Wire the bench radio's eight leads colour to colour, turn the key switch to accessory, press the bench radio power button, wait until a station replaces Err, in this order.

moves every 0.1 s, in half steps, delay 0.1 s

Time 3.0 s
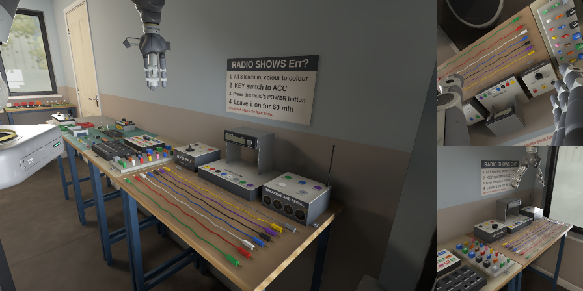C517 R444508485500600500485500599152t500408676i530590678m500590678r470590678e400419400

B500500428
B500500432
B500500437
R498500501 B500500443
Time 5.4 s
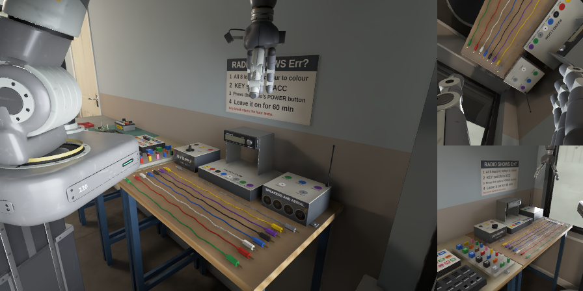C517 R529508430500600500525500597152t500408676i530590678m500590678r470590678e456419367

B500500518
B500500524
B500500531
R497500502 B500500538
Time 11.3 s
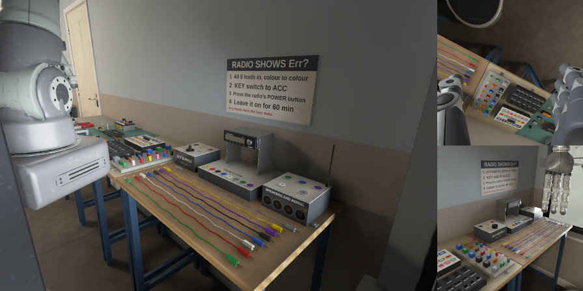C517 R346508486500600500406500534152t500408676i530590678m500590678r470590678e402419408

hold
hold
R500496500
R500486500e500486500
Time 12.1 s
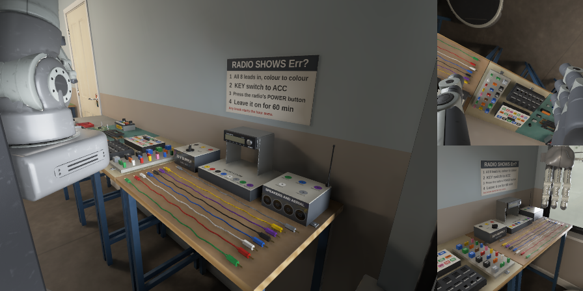C517 R346502486500600500406500534152t500408676i530590678m500590678r470590678e402412407

hold
hold
hold
R501498498
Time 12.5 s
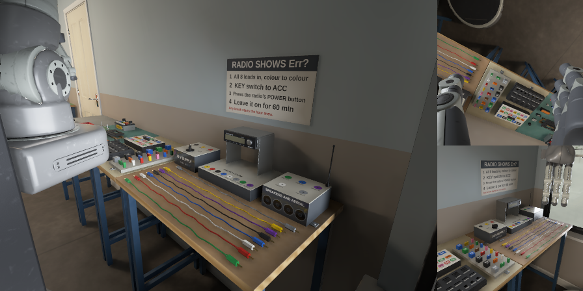C517 R346501486500600500406500534152t500408676i530590678m500590678r470590678e402412408

hold
R502500501
R509506504501500498500
R518514509502500494500
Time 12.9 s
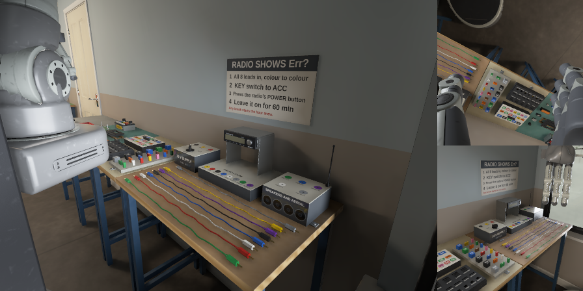C517 R347502486501600500406500534152t500408676i530590678m500590678r470590678e402412408

R526520515503500492500
R533528520504498491500
R545536524507498488500
R556542525507498485500
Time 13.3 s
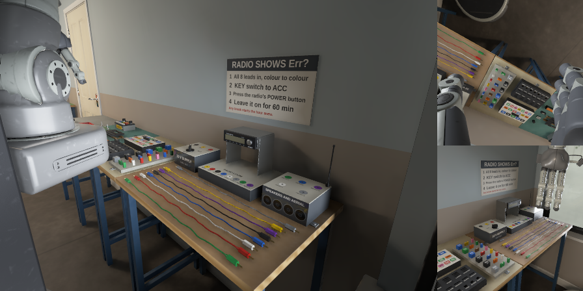C517 R354508491508600504406506533152t500408676i530590678m500590678r470590678e403413409

R564546529508496483500
R571552532509494482500e496504509
R581556532509492479500e493504510
R588558530508490476500
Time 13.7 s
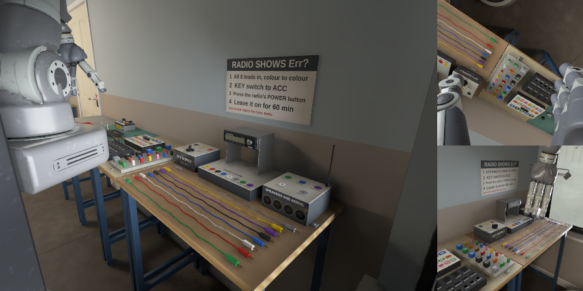C517 R371519498522597510406518529152t500408676i530590678m500590678r470590678e402414412

R594560529509488474500
R599562528508484473500
R603562523505482474500e492510517
R604564519505478474500e488510516
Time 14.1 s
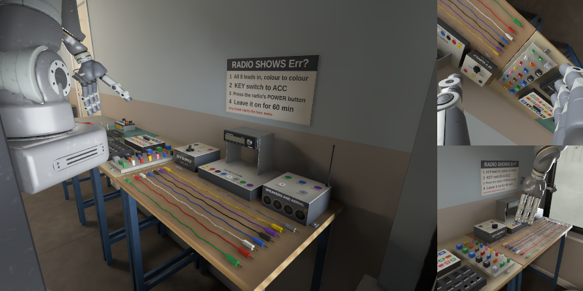C517 R393533504538591518408535520152t500408676i530590678m500590678r470590678e402417417

R599560515505474474500e492510517
R593558513503474477500e494510518
R586554513502472481500e491512518
R576550513502470484500e491510516
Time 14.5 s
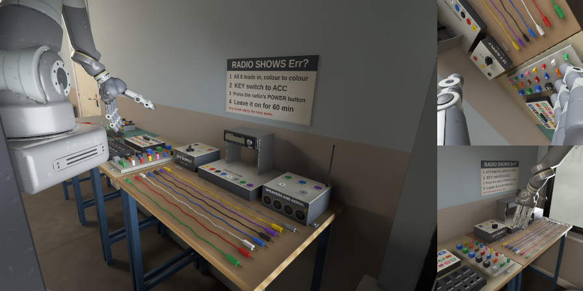C517 R414546508549583528413550503152t500408676i530590678m500590678r470590678e400419421

R563544513501468486500e491512516
R551538516500468490500e489512514
R540534520501470496500e489510514
R527528523501470498500e489508511
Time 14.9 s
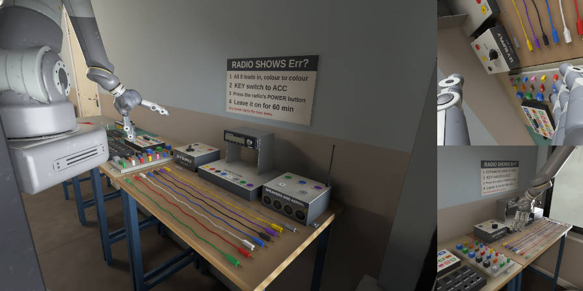C517 R426555512547579539419556483152t500408676i530590678m500590678r470590678e398422425

R519522525499470502500e488508509
R512518524499470504500e487508507
R507514523500470507500e487506507
R503510520497470508500e487506507
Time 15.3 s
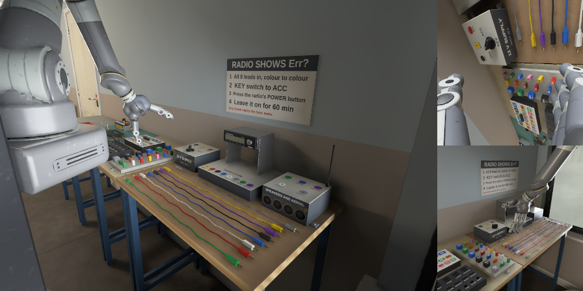C517 R428560518534581548424554464152t500408676i530590678m500590678r470590678e395424427

R502508514495472506500e486506505
R501508506492472507500e486508505
R500506497488474509500e486506505
R503506490487476507500
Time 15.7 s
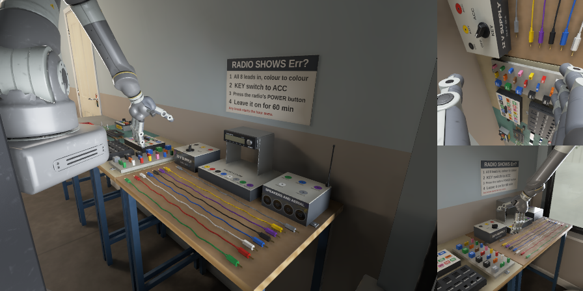C517 R428562519521585549430548447152t500408676i530590678m500590678r470590678e393425428

R507508478482476507500
R513508467478478506500e481510505
R516506459476480505500e478512506
R521504453475484503500e478514509
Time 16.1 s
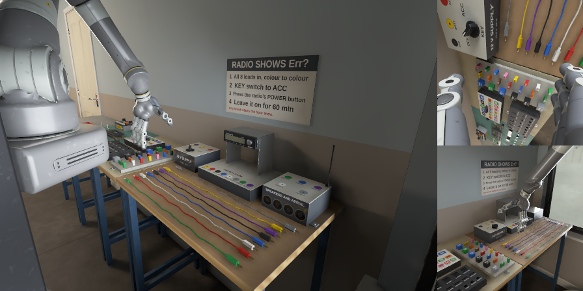C517 R430564513509592538439535429152t500408676i530590678m500590678r470590678e390426429

R526504447473488502500e479516511
R534504443470492503500e476520515
R537502442472496501500e473528522
R540500445471502498500e468534526
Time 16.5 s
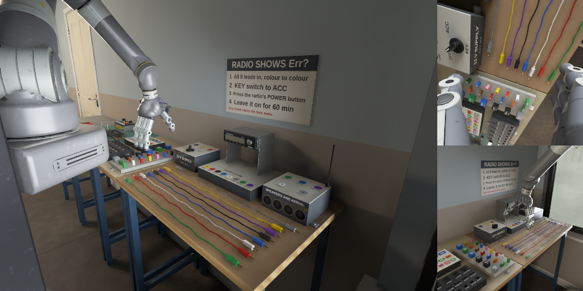C517 R437564498504599516445516418152t500408676i530590678m500590678r470590678e384431433

R542498452472506497500e464542530
R539496462475510496500e462550534
R535496474481512495500e463554532
R532496482484512495500e465554529
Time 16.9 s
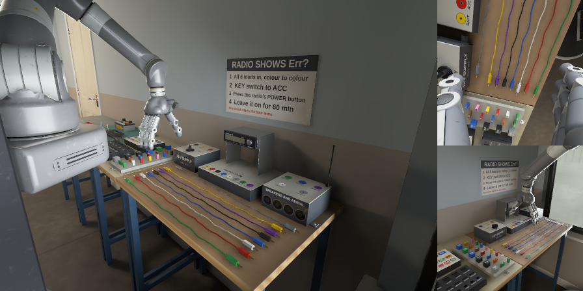C517 R446563489507600498439503420152t500408676i530590678m500590678r470590678e376441439

R527494488486510495500e468552526
R520492493489508494500e469550524
R518490496492508494500e470550520
R515490497492508494500e472548517
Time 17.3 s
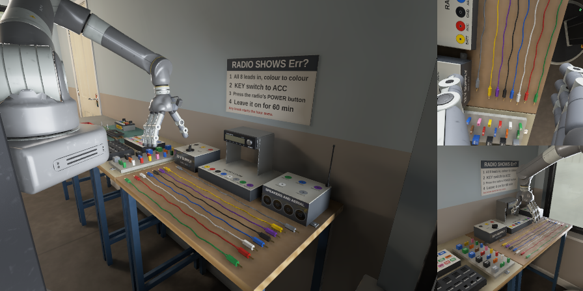C517 R451562487511599489434499425152t500408676i530590678m500590678r470590678e369452444

R513490500493506492500e475546516
R512488501493506492500e476546515
R509488502495504494500e479544511
R506488502495504494500e480544510
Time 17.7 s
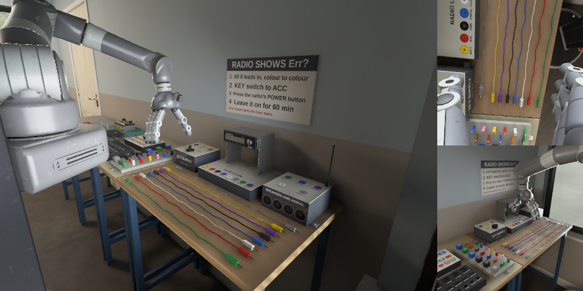C517 R454559487515597483431499428152t500408676i530590678m500590678r470590678e364462447

R504488501495504494500e484536508
R503488502495502494500e485534506
R503488502496502495500e485536506
R500490503496502495500e488532506
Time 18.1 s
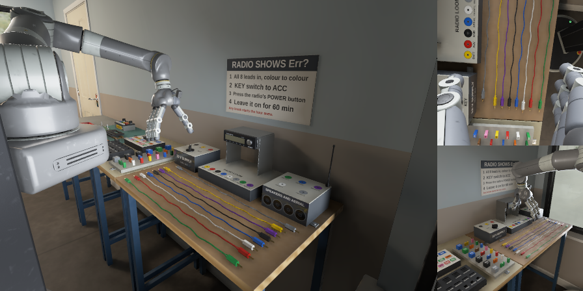C517 R455556487520596479429499430152t500408676i530590678m500590678r470590678e360470449

R500490503495500496500e492524504
R500492503495500496500e492524504
R499494502498500496500e493520502
R499494502500500497500e490520500
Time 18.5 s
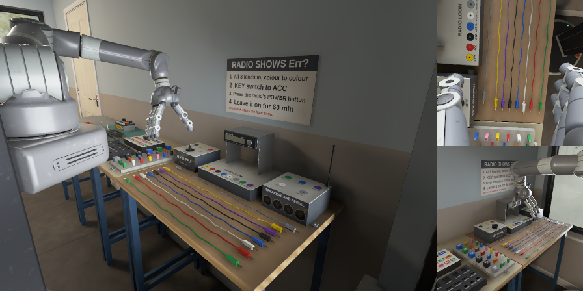C517 R455554488522595476429499430152t500408676i530590678m500590678r470590678e359474449

R499494502498500499500
R500496503498500499500
R502498501
R500498500
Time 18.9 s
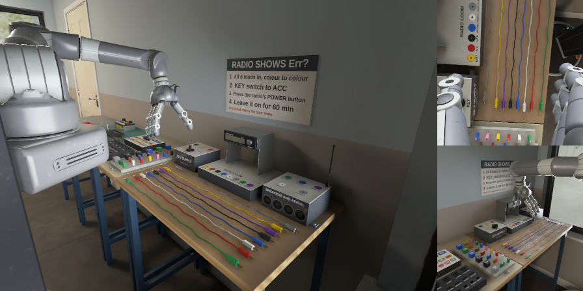C517 R455553488523594476429500430152t500408676i530590678m500590678r470590678e357477449

hold
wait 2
Ri500504499r500504499
Ri500514494r500514494
Ri500522488r500522488
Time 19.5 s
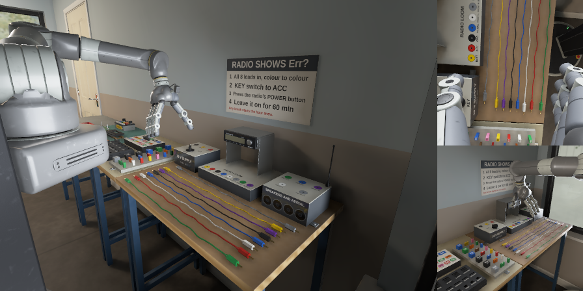C517 R454553488523594476429500430152t500408676i530591678m500590678r470591678e357477449

Ri500521487r500521487
Ri500516489r500516489
Ri500515489r500514489
Rr500510492
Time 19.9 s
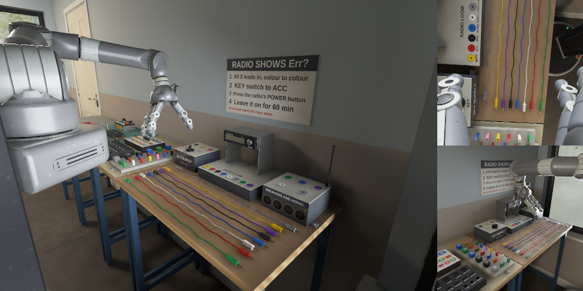C517 R454553488523594476429500430152t500407676i530616664m500590678r470616664e357477449

hold
R498500499t500502500m500499500
R478514493502500501500t500510500m500490500e480510490
R450534487506500505500t500512500m500488500
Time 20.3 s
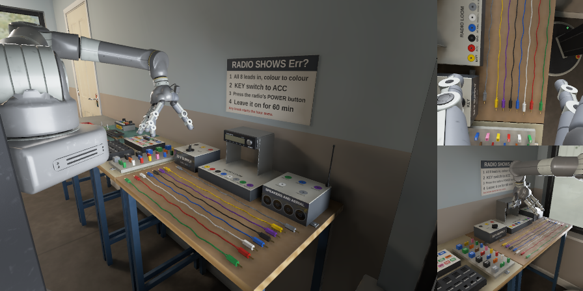C517 R454553488523594476428500430152t500409676i530624657m500589678r470625657e356478448

R421550482511500509500t500511499m500489499
R401560477515500514500t500509499m500490499
R395568473513500515500t500507500m500489500e443494446
R395568473513500515500t500507500m500488500e444500445
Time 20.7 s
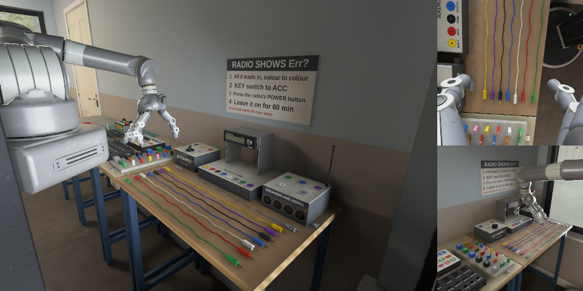C517 R438564485517597483429501430130t500421676i530624657m500575678r470625657e346477441

R395568475513500515500t500507500m500488500e449500445
R395568475513500515500t500507500m500488500e454496445
R408576485513500513500t500507500m500488500e464508458
R423586499511500511500t500508499m500488500e475522476
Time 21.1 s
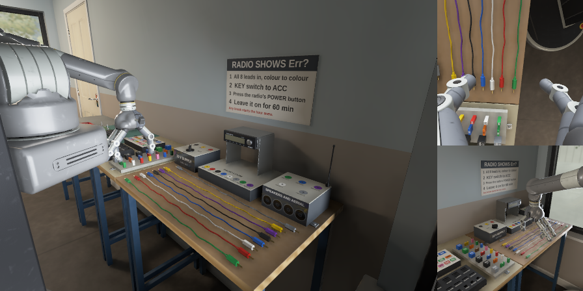C517 R411581479506600495428501430105t500430676i530624657m500559678r470625657e332478426

R446586514507500508500t500509500m500488498e492536501
R469580524504500505500t500509500m500489494e501542516
R485554519t500510500m500495497
R497520508t500510500m500497497
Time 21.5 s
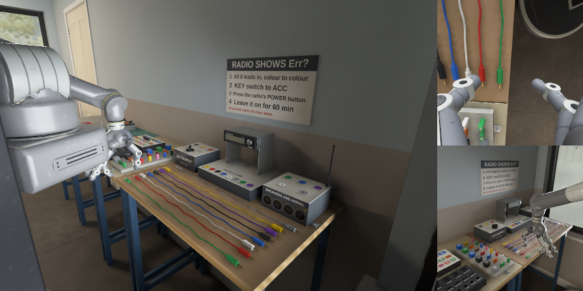C517 R401600482501600499428500430081t500439676i530624657m500544674r470625657e331486427

Rt500510500
R500498500t500509498m500499498
Rt500504500i500499500m500493498r500499501
Ri500500499m500500499r500500499
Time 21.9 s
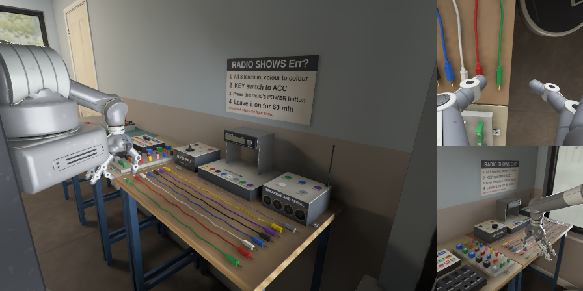C517 R401601482501600500428500430070t500449676i530624657m500542673r470625657e331486427

Rt500505498i500501500m500498500r500499500
R498512499t500502499m500503501r500501499
R497532498502504501500t500505500i500500501m500496499r500501500
R497540498t500512499i500495504m500483495r500497503
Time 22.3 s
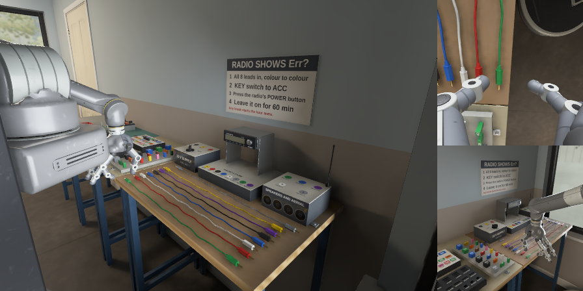C517 R400603482501600500428500431064t500453675i530625657m500541672r470625657e332488428

R498534499t500521497i500493506m500472491r500493506
R497522498t500496500i500498502m500507502r500498502
R493512492499498502500t500491499i500504496r500503497e497512498
R488508486499494502500t500488496m500520505
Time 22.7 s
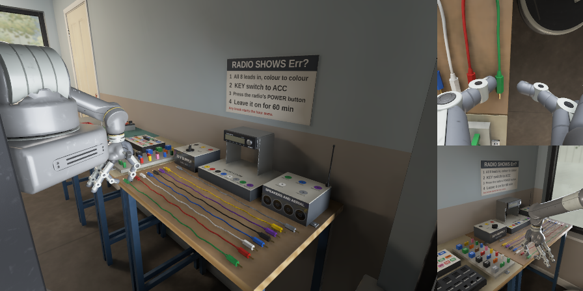C517 R400609482501600500427501432041t500464673i530621660m500528670r470622660e331491428

R488510486500492500500t500490495i500502498
R493510492499492502500t500493495i500505496r500505496
R500508500i500505496r500505496
R505506504
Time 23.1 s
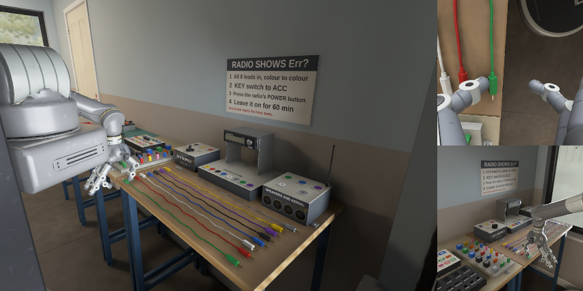C517 R398610480501600501430501428066t500453669i530622660m500542672r470620661e330492426

hold
Rt500498502
hold
Rt500499503
R500506500
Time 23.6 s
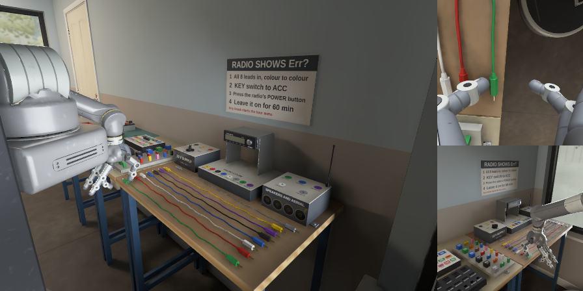C517 R398610480500600501431501428065t500454667i530624658m500542672r470625657e330492427

R500510500t500499503
R500512500
Rt500498503
R498512499496500502500
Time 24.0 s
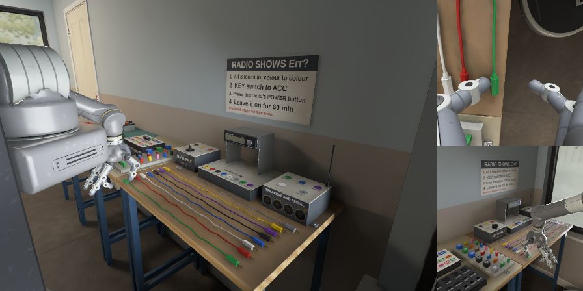C517 R398610480501600502431502428063t500455668i530624658m500542672r470625657e330492426

hold
Rt500499501i500501499m500499497
R503510502t500506495m500491488
R506506505t500513489m500489489
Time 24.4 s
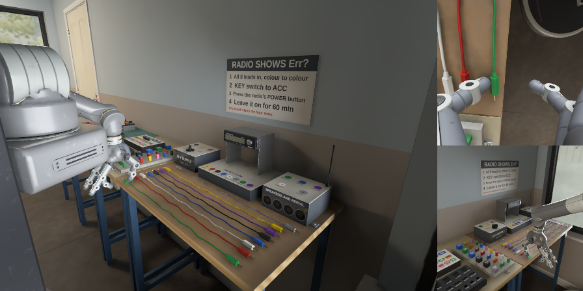C517 R398610480502600502430503428062t500456669i530623658m500541670r470625657e330493426

R508500506m500489492
R507492508m500491498
R505494506t500503497m500488499
R506502505t500502499m500494499
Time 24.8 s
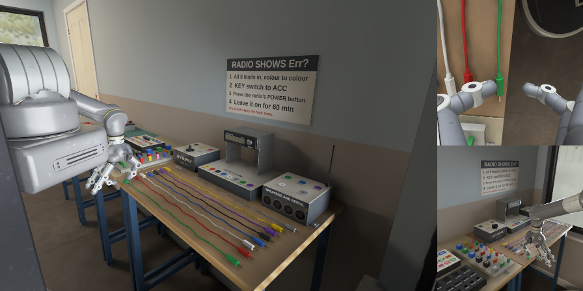C517 R400610482501600500431501428037t500468659i530623659m500529661r470625657e331492428

R506508505t500502501m500494500
R505508504t500503501m500496500
R503508502t500504501
R505508504t500507501
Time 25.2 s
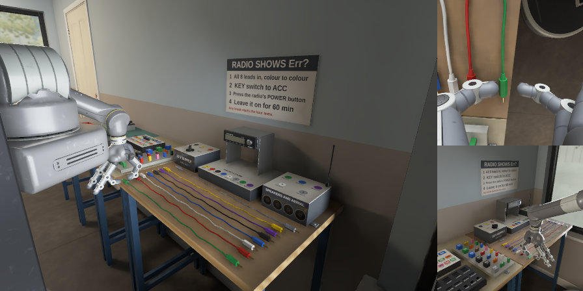C517 R401611483500600500431500428025t500471658i530623659m500520660r470625657e333493431

R504508505t500506500
R504508505t500505500
R505508504t500499500m500498500
Rt500501499i500500499m500495498r500498502
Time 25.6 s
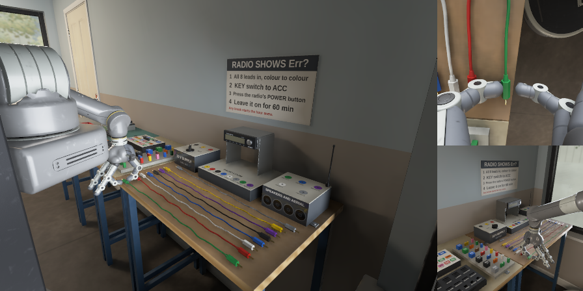C517 R402613484501600500431500428017t500478658i530623659m500518660r470625657e334494432

Ri500499501r500496504
R497500498t500503500i500504496m500502500r500499500
R497500498t500502501i500505496r500501499
R498500496
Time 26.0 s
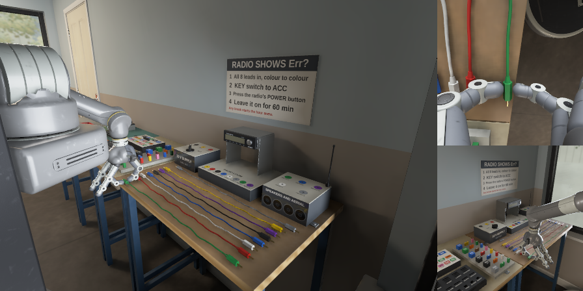C517 R402613484500600500431500428014t500478657i530621660m500516659r470622659e334494432

R496500495i500503497
R495500494i500501499
R495502494505500496500e483510479
R495504496511500489500
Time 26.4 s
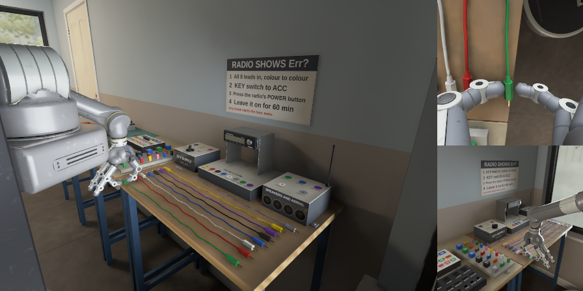C517 R401613483500600500431500428016t500479658i530625657m500518660r470625657e333494431

R495506496519500482500
R497508498523500477500
R497510498524500475500
R498512499527500475500e454562402
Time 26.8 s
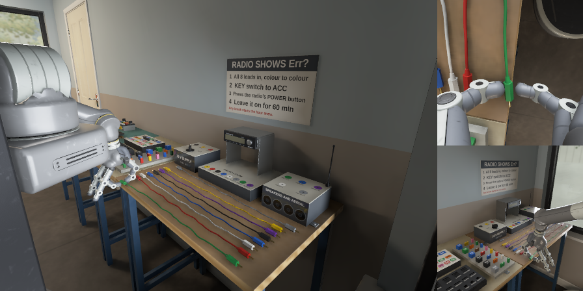C517 R401614482513598513432518429016t500479658i530625657m500518660r470625657e324499418

R500512500524500478500e464556412
R500510500518498483500e480544437
R502508501510498490500t500500502
hold
